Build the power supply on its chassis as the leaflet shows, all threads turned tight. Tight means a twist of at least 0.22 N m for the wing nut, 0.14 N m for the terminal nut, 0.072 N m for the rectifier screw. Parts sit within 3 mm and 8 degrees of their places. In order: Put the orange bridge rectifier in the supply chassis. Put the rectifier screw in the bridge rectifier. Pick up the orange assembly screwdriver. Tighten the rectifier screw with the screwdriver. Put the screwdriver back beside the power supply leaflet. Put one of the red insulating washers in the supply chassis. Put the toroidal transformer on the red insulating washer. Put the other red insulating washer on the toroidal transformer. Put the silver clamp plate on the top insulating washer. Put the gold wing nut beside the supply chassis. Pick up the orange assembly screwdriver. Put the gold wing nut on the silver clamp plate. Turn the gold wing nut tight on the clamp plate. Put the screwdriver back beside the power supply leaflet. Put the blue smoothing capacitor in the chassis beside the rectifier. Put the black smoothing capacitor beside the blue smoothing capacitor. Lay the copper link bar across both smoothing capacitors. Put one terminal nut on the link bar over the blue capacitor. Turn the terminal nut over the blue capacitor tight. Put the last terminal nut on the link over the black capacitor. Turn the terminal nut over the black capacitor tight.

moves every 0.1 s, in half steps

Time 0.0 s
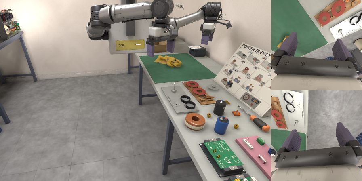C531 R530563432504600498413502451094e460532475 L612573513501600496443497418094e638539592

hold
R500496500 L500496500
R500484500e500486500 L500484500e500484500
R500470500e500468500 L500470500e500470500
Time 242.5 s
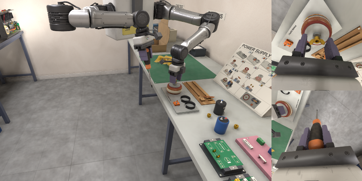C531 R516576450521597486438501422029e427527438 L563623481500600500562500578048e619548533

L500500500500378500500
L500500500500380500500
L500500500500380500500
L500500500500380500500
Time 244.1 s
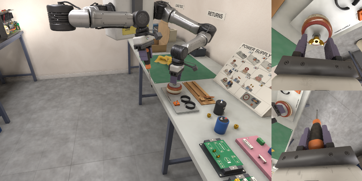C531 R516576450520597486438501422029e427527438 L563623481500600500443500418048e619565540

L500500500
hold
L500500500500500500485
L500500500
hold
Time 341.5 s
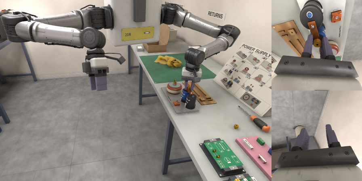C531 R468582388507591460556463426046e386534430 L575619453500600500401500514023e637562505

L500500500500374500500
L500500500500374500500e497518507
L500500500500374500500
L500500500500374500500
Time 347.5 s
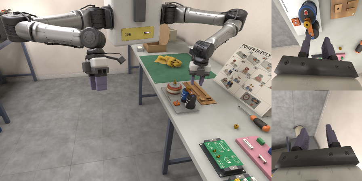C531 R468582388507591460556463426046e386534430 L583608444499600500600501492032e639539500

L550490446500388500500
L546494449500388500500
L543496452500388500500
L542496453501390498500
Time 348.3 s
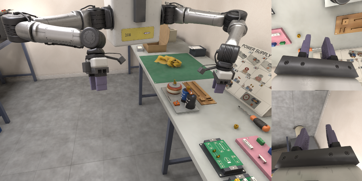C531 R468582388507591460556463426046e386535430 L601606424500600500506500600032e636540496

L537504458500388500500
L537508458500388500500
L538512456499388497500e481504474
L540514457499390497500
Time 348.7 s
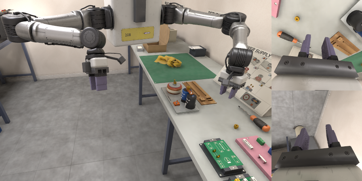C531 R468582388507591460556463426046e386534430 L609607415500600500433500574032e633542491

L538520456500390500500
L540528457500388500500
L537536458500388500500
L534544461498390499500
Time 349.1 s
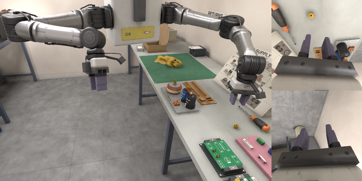C531 R468582388507591460556463426046e386534430 L617613406499600500400499504032e628546485

L531558466499388497500
L527566471501394498500
L518566480500410500500
L510558489498432499500
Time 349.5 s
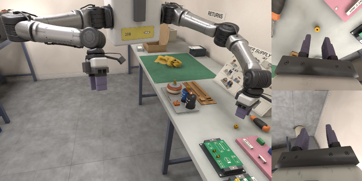C531 R468582388507591460556463426046e386534430 L622625400499600500423500436032e620554478

L504544495498454499500
L502534496500470500500
L501518498500484500500
hold
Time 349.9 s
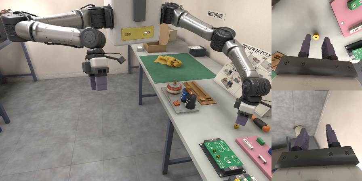C531 R468582388507591460556463426046e386534430 L623633400499600500442500419032e616559476

hold
hold
hold
L492524503
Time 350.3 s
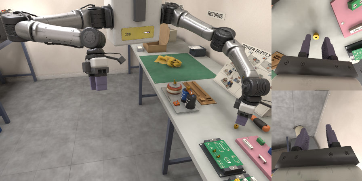C531 R468582388507591460556463426046e386534430 L623633400500600500442500419032e616559476

L488546507
L488552507
L496536503
L502520501
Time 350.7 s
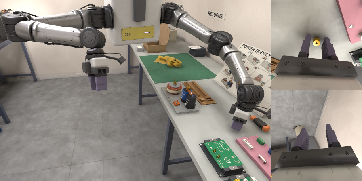C531 R468582388507591460556463426046e386534430 L621642401500600500442500419032e614564476

hold
hold
L500500500501500498481
hold
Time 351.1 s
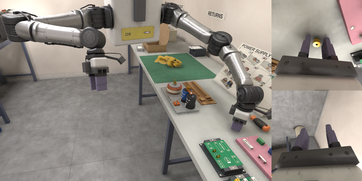C531 R468582388507591460556463426046e386534430 L621642401500600500442500419032e613564476

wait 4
L500500500500500500492
L500500500500500500492
hold
hold
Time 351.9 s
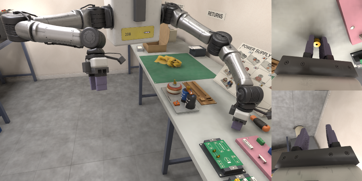C531 R468582388507591460556463426046e386534430 L621642401500600500442500419018e613564476

L500482500500498500500
L496462503500496500500
L484440515500488500500
L468428531499480502500e562440538
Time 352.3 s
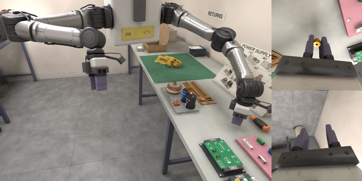C531 R468582388508591460556463426046e386534430 L619633403501600500447500415018e618560478

L447430552499472502500
L430438569502464501500
L417450578502458501500
L413460581502456501500
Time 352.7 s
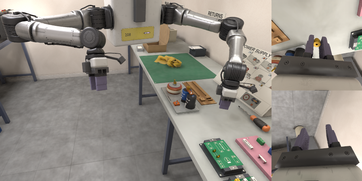C531 R468582388508591460556463426046e386535430 L605621417501600499470500405018e630548488

L414470583502456501500
L413474583502456501500
L413478581501460503500
L417480578501464503500
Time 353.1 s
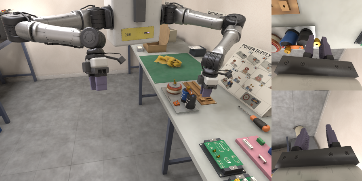C531 R468582388508591460556463426046e386535430 L587616433500600500499500400018e635545495

L433486563502474501500e506492507
L449492547502482501500
L465500532500490500500
L476506522500494500500
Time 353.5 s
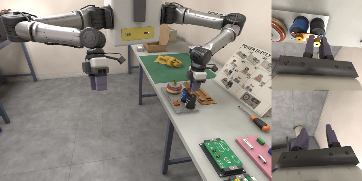C531 R468582388507591460556463426046e386534430 L578615443500600500510500401018e636544495

L488506512
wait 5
L500500500
hold
hold
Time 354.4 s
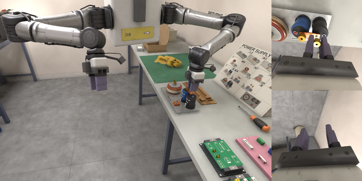C531 R468582388507591460556463426046e386534430 L577615444500600500511500401018e635545495

L500508500
L500514500502498501500
L500516500
L500514500
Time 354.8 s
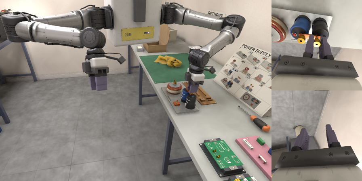C531 R468582388507591460556463426046e386534430 L577618444500600501512501401018e635546495

hold
hold
hold
L500502500500548500500
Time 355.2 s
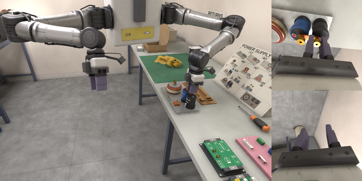C531 R468582388507591460556463426046e386534430 L577619444500600501510501400018e635547495

L500502500500594500500e495486491
L500502500500618500500
L500502500500620500500
L500502500500620500500e495484491
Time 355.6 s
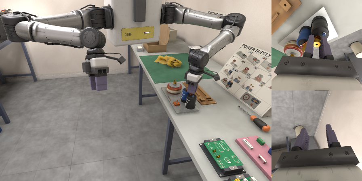C531 R468582388507591460556463426046e386534430 L577619444500600500434500425018e635544494

L500502500500620500500
L500502500500620500500
L500502500500620500500
L500502500500620500500e498484495
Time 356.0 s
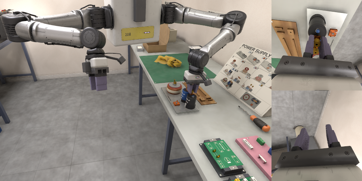C531 R468582388507591460556463426046e386534430 L577619444500600500400500500018e634542493

L500502500500618500500
L500502500500618500500
L500502500500620500500e498482495
L500502500500620500500
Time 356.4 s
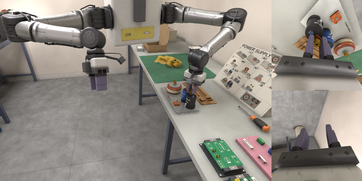C531 R468582388507591460556463426046e386534430 L577619444500600500434500575018e633538492

L500502500500620500500
L501502498500620500500
L501502498500620500500e494488493
L501502498500620500500
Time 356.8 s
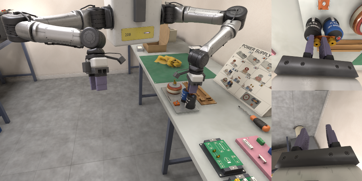C531 R468582388507591460556463426046e386534430 L577619444500600500512500599018e633536491

L501502498500620500500
L501502498500620500500e494486493
L501502498500620500500
L501502498500618500500
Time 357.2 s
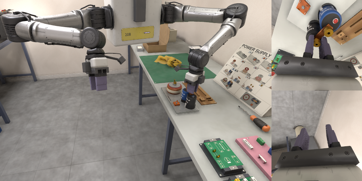C531 R468582388507591460556463426046e386534430 L577619444500600500583500556018e632533489

L501502498499618502500e497488496
L501502498499620502500
L499502497498620499500
L498502499498620499500
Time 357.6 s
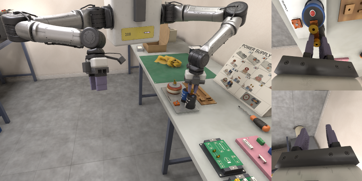C531 R468582388507591460556463426046e386534430 L577619444500600500597500475018e631531489

L500502500500612500500e493488492
L501502498500572500500
L499502497500528500500
hold
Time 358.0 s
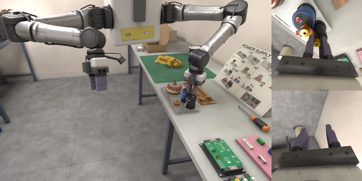C531 R468582388507591460556463426046e386534430 L577619444500600500578501437018e630529488

hold
L500500500500500500500
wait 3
L498500499500500500510
L500500500500500500505
hold
hold
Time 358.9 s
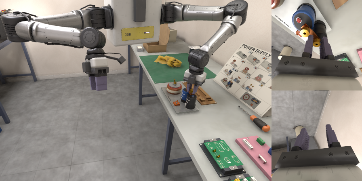C531 R468582388507591460556463426046e386534430 L577619444500600500578500437024e630529488

L498500499500496500500
L498500499500460500500
L500502500500414500500
L502502501500386500500e503510504
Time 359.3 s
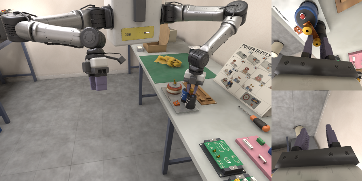C531 R468582388507591460556463426046e386534430 L577619444500600500592500461023e631530488

L500500500500380500500
L500500500500378500500
L500500500500376500500e503512504
L500500500500378500500
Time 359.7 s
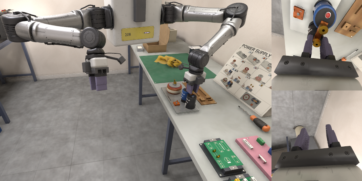C531 R468582388507591460556463426046e386534430 L577619444500600500589500545023e632533489

L500500500500378500500
L502502501500378500500e503510504
L500500500500378500500
L498500499500378500500
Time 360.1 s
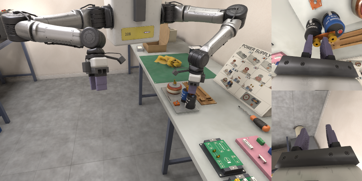C531 R468582388508591460556463426046e386534430 L577619444500600500524500597023e632534490

L499502502500378500500
L500500500500378500500e503510504
L502500501500378500500
L501498498500378500500
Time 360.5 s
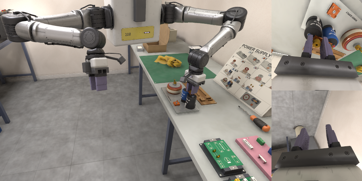C531 R468582388507591460556463426046e386534430 L577619444500600500442500582023e633537491

L500500500500378500500
L500500500500378500500e501510503
L499500502500378500500
L500500500500378500500
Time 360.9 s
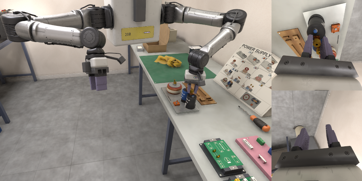C531 R468582388507591460556463426046e386534430 L577619444500600500400500509023e634540492

L500502500500378500500
L500500500501376498500e501514503
L500498500500376500500
L500500500500378500500e504510506
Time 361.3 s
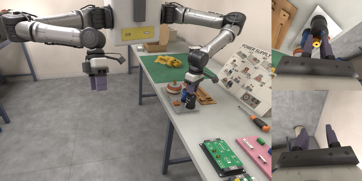C531 R468582388507591460556463426046e386534430 L577619444500600500429500429023e635544494

L500502500500382500500
L498500499500418500500
L500500500500464500500
hold
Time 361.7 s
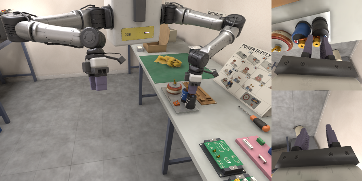C531 R468582388507591460556463426046e386534430 L577619444500600500480500402023e635546495

hold
L500500500500500500477
hold
hold
hold
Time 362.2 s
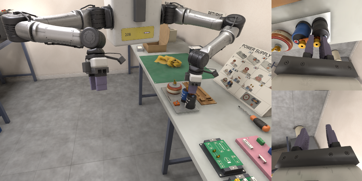C531 R468582388507591460556463426046e386534430 L577619444500600500480500402018e635546495

L500500500500504500500
L500500500500540500500
L500500500500584500500e495484491
L500500500500614500500
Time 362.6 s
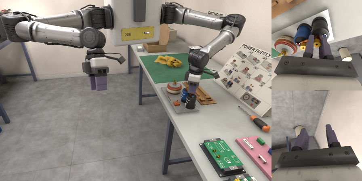C531 R468582388507591460556463426046e386534430 L577619444500600500454500411018e635545494

L500500500500622500500
L500500500500622500500
L500500500500622500500e495482491
L500500500500622500500
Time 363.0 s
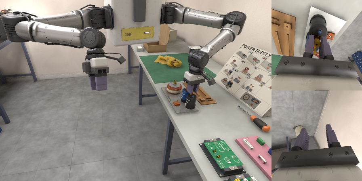C531 R468582388507591460556463426046e386534430 L577619444500600500403500478018e634542493

L500500500500622500500
L500500500500622500500e496486494
L500500500500622500500
L500500500500622500500
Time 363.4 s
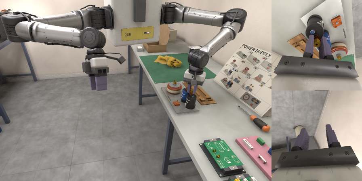C531 R468582388507591460556463426046e386534430 L577619444500600500420500560018e633539492

L500500500500622500500e496486494
L500500500500622500500
L500500500500622500500e494484493
L500500500500622500500
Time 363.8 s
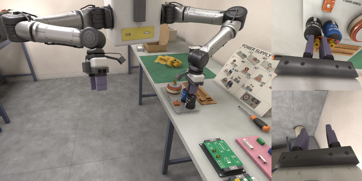C531 R468582388507591460556463426046e386534430 L577619444500600500493500600018e633536491

L500500500500622500500
L500500500500622500500e494484493
L500500500500624500500
L500500500500622500500
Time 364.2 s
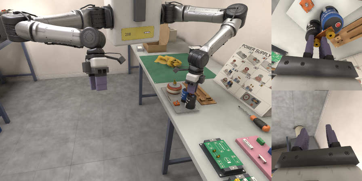C531 R468582388508591460556463426046e386534430 L577619444500600500572500569018e632533489

L500500500500622500500
L500500500500622500500e493486492
L500500500500622500500
L500500500500622500500
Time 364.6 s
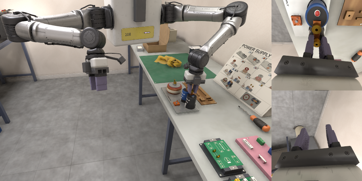C531 R468582388507591460556463426046e386534430 L577619444500600500600500491018e631531488

L498500499500620500500
L498500499500584500500
L498500499500538500500
L500500500
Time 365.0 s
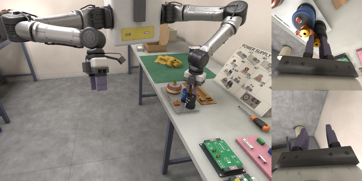C531 R468582388507591460556463426046e386534430 L577619444500600500578500437018e631530488

hold
L500500500500500500510
L500500500500500500505
hold
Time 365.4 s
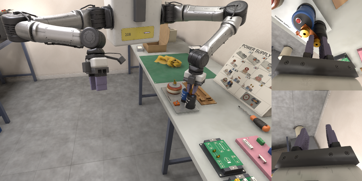C531 R468582388507591460556463426046e386534430 L577619444500600500577500436022e631530488

hold
hold
hold
L500500500500496500500e495496496
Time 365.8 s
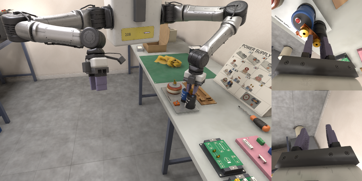C531 R468582388507591460556463426046e386534430 L577619444500600500577500437023e631530488

L500500500500460500500e500498500
L500500500500416500500
L500500500500386500500e505510504
L500500500500378500500
